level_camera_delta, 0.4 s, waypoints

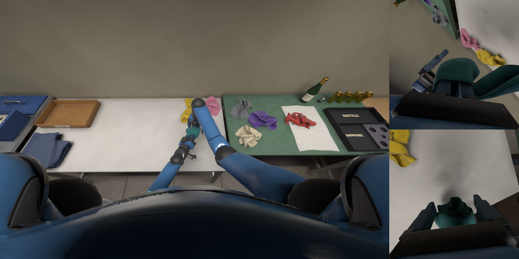R 11 770 450, -4 99 -10, 91 0 -43, 90. L -5 755 411, 42 15 89, -75 62 25, 19. Base. Head 0 60. Camera 950, 0 87 50, 100 0 0

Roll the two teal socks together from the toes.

R500500500500500500500 L500500500500500500501 B500500500
